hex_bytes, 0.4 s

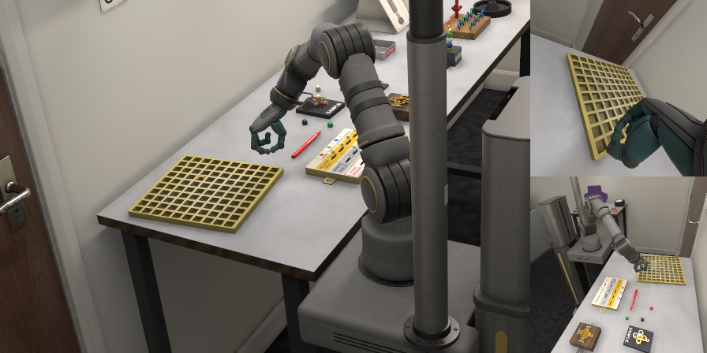R -90 934 1718, 7 100 -5, -99 6 -12, 0, tips 15 31 90, 16 44 91, 5 36 57. Base. Camera 1844, -5 50 86, 99 11 0

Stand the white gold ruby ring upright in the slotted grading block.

7D35EA84B910897AABFE7800800800800800800800800800800800800
